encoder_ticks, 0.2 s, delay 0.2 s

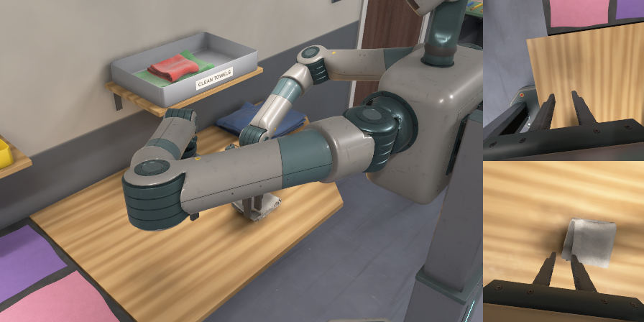R joints 79 -3 -111 93 -103 70 -79, 466 131 49, 1 0 -100, 0 -100 0, 38. L joints 96 73 -106 125 85 -81 -37, 459 397 213, 0 0 -100, 100 0 0, 43. Torso joints 807. Base. Camera -295 1004 1015, 56 -61 -56, -73 -68 0
2949,2013,779,3108,873,2848,1147,38,3139,2876,847,3475,3020,1129,1623,43,807,0,0,2048

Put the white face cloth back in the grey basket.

2958,2025,788,3125,876,2846,1147,41,3139,2875,847,3475,3020,1129,1623,43,807,0,0,2048
